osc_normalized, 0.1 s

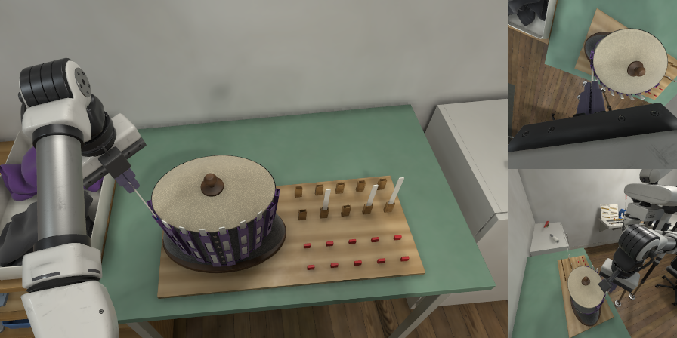R 652 407 343, 4 -9 -99, 61 -78 10, 1. Base. Camera 258 189 868, 61 0 -79, -7 -100 -6

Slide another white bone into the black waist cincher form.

[0.002, -0.008, -0.062, 0.000, 0.000, 0.000, 1.00, 0.000, 0.000, 0.000]
